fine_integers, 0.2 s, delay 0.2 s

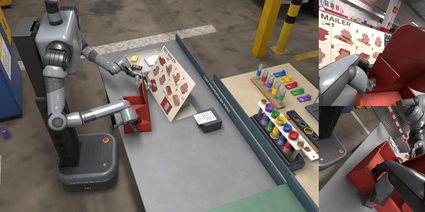R 415 -251 25, 29 -4 -96, -10 99 -7, 69, tips 17 4 124, 27 88 125, 6 90 124, -16 90 121. L 476 -57 140, 11 -81 -58, -99 -13 -1, 9, tips 17 -41 118, 25 -65 123, 6 -69 123, -15 -69 121. Base. Camera 460 -1392 1353, 6 70 -71, 100 -8 0
41488,-25076,2525,-1509,28466,-771,6894,1653,364,12384,2733,8813,12502,560,9003,12415,-1644,8986,12083,47570,-5691,14020,17677,-15617,9156,886,1700,-4148,11829,2518,-6481,12273,560,-6886,12280,-1450,-6855,12131,0,0,0

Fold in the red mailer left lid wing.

41406,-25045,1787,-1553,28486,-1072,7054,1640,581,12385,2832,9462,12399,560,9022,12417,-1638,9007,12083,47663,-6879,14056,17325,-15801,8986,0,1922,-5546,11416,2409,-4978,11856,560,-5780,12059,-1440,-6137,11920,3,0,8
